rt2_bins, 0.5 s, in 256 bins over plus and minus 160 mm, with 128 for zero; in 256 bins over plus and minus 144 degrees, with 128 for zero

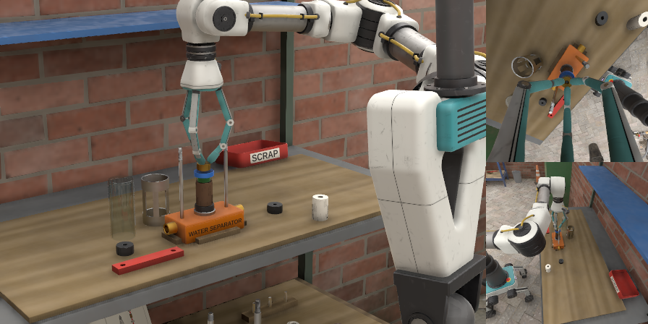R 589 -103 174, -1 0 -100, -99 14 1, 12, tips 0 -13 199, 11 7 200, -10 7 199. Base. Camera -491 1066 637, 61 -74 -29, -77 -64 -1

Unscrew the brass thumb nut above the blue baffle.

0 127 128 131 128 128 168 231 128 127 128 128 127 128 126 128 128 128 128 128
